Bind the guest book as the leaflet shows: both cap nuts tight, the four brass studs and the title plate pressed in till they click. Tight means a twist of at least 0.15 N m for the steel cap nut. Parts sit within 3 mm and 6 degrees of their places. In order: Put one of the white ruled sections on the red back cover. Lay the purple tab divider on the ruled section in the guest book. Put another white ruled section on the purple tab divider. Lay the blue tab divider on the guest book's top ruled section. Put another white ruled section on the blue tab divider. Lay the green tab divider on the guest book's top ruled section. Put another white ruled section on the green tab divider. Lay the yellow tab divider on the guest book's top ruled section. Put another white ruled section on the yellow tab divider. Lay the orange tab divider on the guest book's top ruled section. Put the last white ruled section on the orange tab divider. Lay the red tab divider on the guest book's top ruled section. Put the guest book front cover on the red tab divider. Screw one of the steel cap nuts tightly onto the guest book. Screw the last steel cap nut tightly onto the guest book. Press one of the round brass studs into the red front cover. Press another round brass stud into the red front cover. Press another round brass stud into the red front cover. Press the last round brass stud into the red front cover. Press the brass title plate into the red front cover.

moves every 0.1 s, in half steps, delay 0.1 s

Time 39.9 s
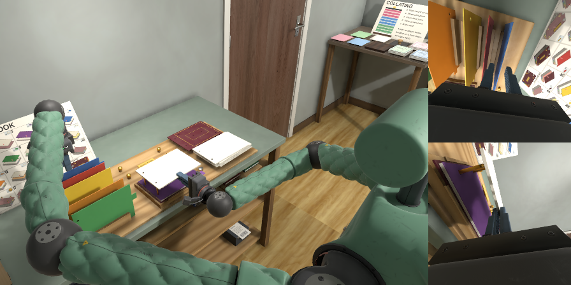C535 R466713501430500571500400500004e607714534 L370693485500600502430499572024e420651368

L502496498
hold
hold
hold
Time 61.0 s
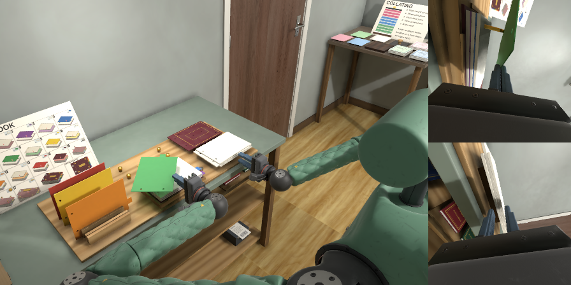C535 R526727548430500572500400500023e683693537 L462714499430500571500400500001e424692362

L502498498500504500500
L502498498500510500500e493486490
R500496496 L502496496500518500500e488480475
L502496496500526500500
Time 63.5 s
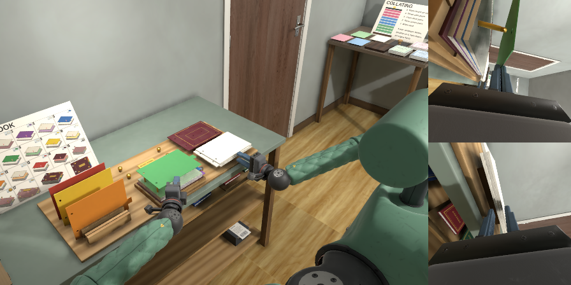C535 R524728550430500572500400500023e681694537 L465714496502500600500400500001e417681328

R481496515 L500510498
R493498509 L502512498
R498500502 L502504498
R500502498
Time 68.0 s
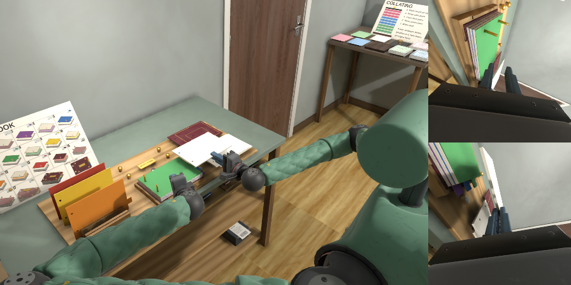C535 R495713530431500573500400500004e650701542 L462705484464533587480406527025e415654335

R416498413e379542482 L462458466478466495500
R416496415e378536478 L462456468476466494500
R423498421e386532473 L458462471475468492500
R429498426e394528471 L450462473475472490500
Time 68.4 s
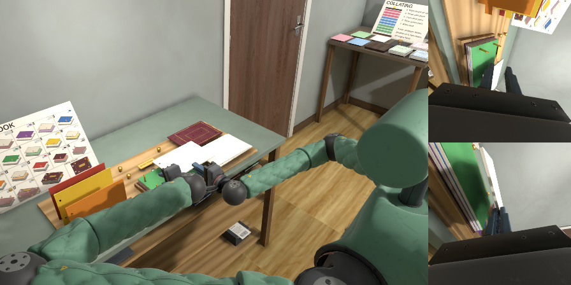C535 R477713512431501573500400500004e625709539 L454698477447548570468412536025e415642336

R446500441e420522475 L435476482473482484500
R461500456 L419486489471490478500
R480498477 L411494494470498474500
R493500492 L410496496472500472500
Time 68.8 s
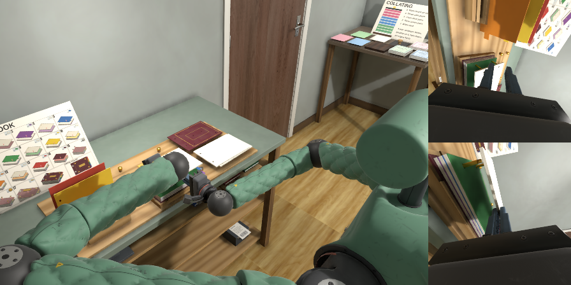C535 R466713502431501573499400500004e608713534 L439694474447566553454425547025e417633333

L408496496472500470500
L412496496470500472500
L411496494470500472500
L407494494470500472500
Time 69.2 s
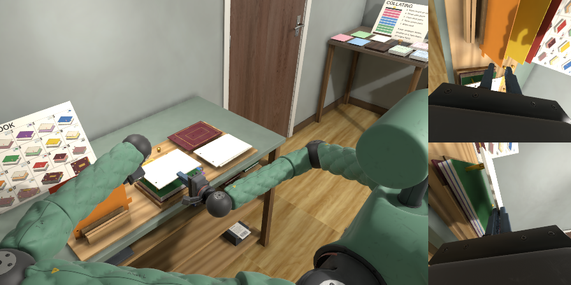C535 R466713501431501573499400500004e606714534 L420694473463585538441447561025e417630329

R502496498 L409494494470500472500
L411494494470500472500e501498552
L413494494470498472500
L411490494472498472500
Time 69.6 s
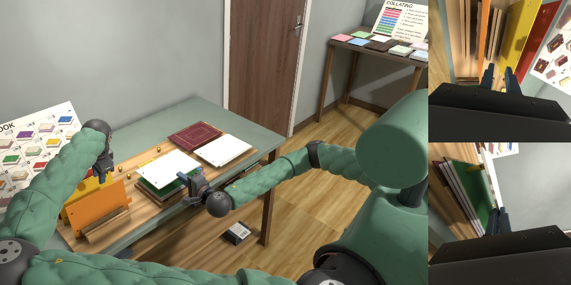C535 R466713501431501573499400500004e606714534 L400694471482597518432475569025e417629334

L422492495474500476500
L435492494479500479500
L462492496487500489500
L488494497494500496500
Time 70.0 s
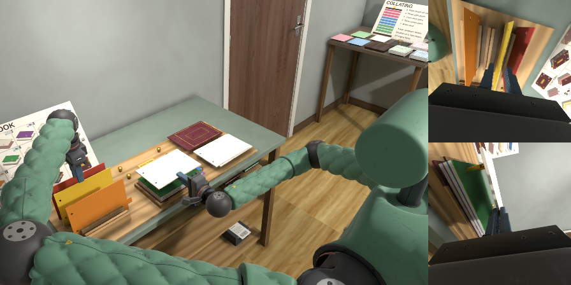C535 R466714501431501573499400500004e606714534 L385693470500600502430499571025e418630345

hold
hold
hold
L502498502
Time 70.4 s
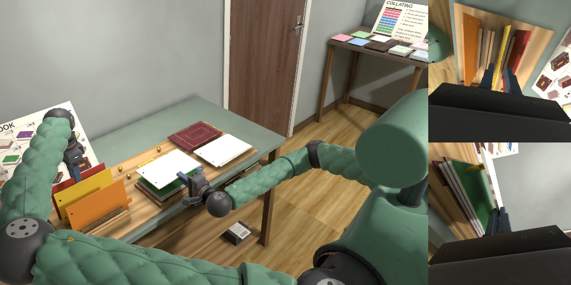C535 R466713501431501573500400500004e606714534 L384692470500600500430500571025e418630347

hold
hold
R504496500
R506496502 L504496502
hold
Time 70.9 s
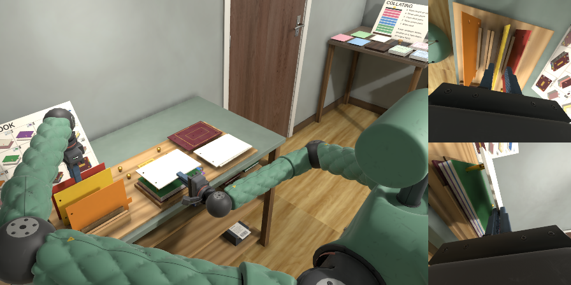C535 R466713501431501573499400500004e606714534 L384693470500600500430500571025e418630347

L504496502
hold
hold
L504526500e499518522
R502498500 L504552498e497528522
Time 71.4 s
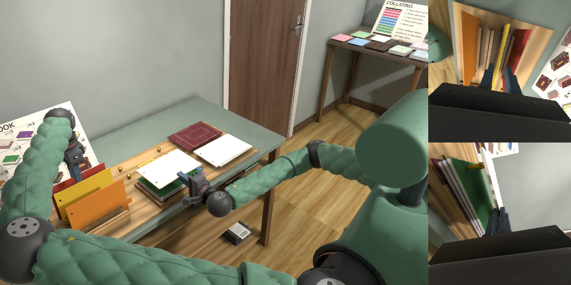C535 R466713501431501573499400500004e607714534 L384693471500600500430500571025e418630348

R502502500502500502500 L502550498e497530522
R502508500 L502526500e499520522
R504510500 L504506500
R504510500
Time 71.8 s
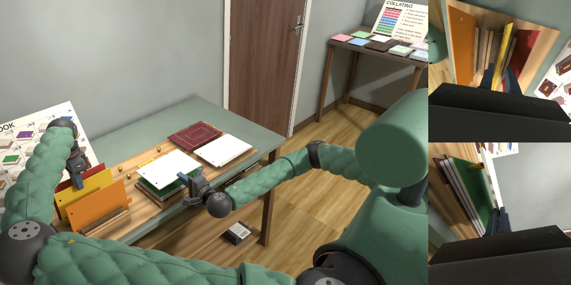C535 R466715501431500573500400500004e607714534 L384702471500600500430500571025e418633348

hold
R502500500
hold
L502498500500500500476
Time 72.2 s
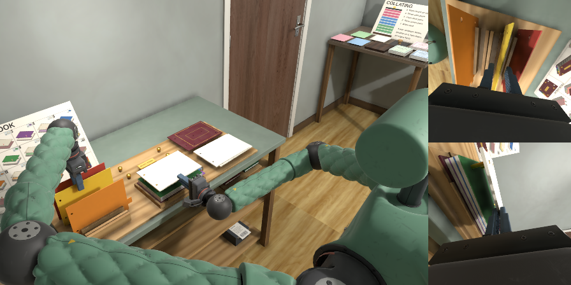C535 R466716501431500573500400499004e607715533 L384702470500600500430500571025e418633348

hold
L504496500
hold
hold
hold
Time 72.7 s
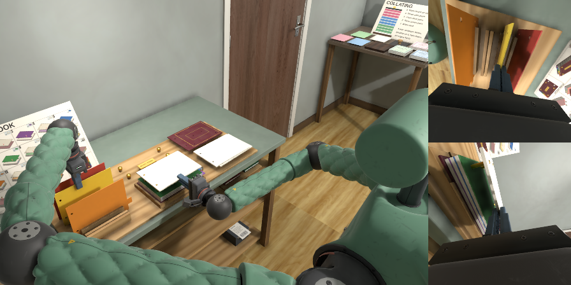C535 R466716502431500573500400500004e607715533 L384702471500600500430500571001e417633348

R502498500
L504492500
R502502500498500498500 L504478500
R504508500494500494500 L504460500
R504514500491500493500 L502430500
R504518498491500489500 L502402500e509468519
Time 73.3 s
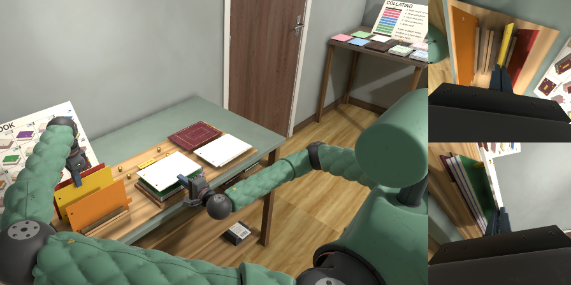C535 R466717502431501573499400501004e607715533 L384699471500600500430500571001e418632348

L504382500e511458521
R504508500497500490514 L504380500500500502500e512460523
R502498502500500496505 L508386501502500502500e511462519
L514402503504500506500e511468513
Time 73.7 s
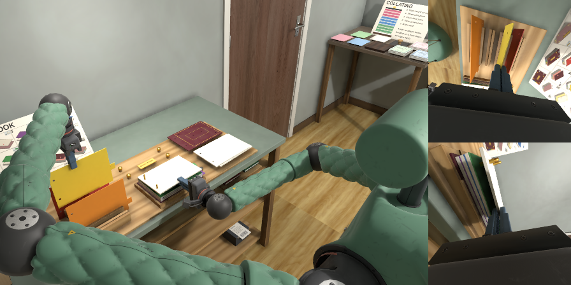C535 R466720501432508573495400506004e607716533 L384677471500600500430500571001e420623348

L530436506511500513500e506478496
L547472511517500519500
R512496499 L559498516524500525500
R524496498 L569514520528500526500
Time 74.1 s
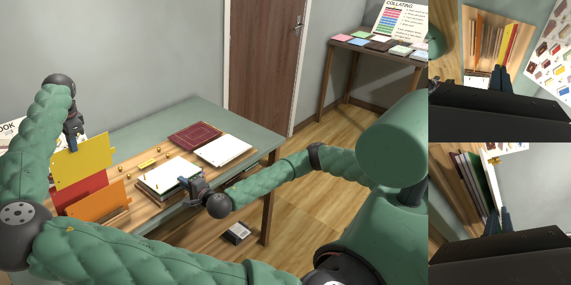C535 R466720502432508573494400506009e607716533 L389664472492599508430489571001e421617343

R540494501e529494510 L571518519530500528500
R554492502e541492513 L574516521530500528500
R567492510e557492514 L574516521530500528500
R572496521500500502508e569492516 L573516519530500528500
